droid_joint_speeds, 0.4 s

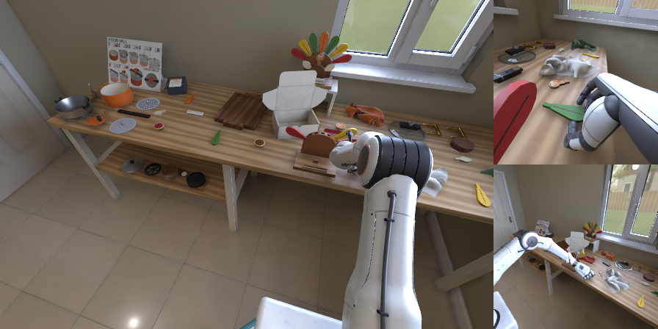R joints 0 54 82 120 -50 -9, 824 -146 822, 49 -7 -87, -3 -100 6, 30, tips 23 31 156, 23 103 158, 9 62 105, -14 57 94, -30 55 85. Torso joints 532. Base. Camera 19 179 1599, 66 19 -72, 28 -96 0

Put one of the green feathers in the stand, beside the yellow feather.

[0.00, -0.01, 0.00, 0.01, 0.00, -0.02, 0.82, 0.001, 0.011, -0.002, 0.003, -0.013, -0.003, 0.000, 0.000, 0.000, 0.000, 0.000, 0.000, 0.000, 0.000, 0.000, 0.000, 0.000, 0.000, 0.000]
